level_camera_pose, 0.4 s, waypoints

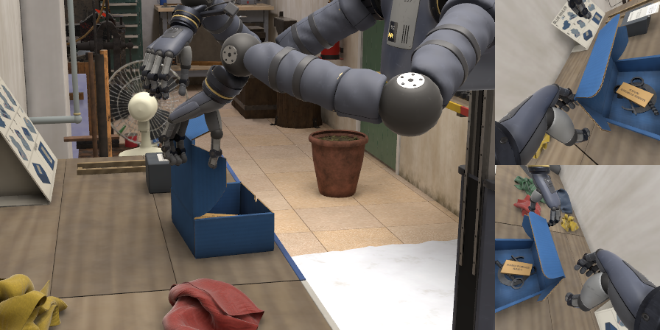R -157 270 1705, -3 100 -3, -52 -4 -86, 50, tips 15 14 124, 21 80 125, 4 80 125, -13 81 122, -27 82 109. L -93 353 1453, 0 100 0, 87 0 -49, 51, tips 15 -14 124, 21 -80 125, 4 -80 125, -12 -81 122, -27 -82 109. Base. Camera 1372, 0 24 97, 100 0 0
R461567676497600497448496414050t500500500i500500500m500500500r500500500l500500500 L477588613500600500587500451051t500500500i500500500m500500500r500500500l500500500 B500500500

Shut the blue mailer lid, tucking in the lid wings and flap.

R458582677500600500451500413051t500499500 Lr500501500l499500500
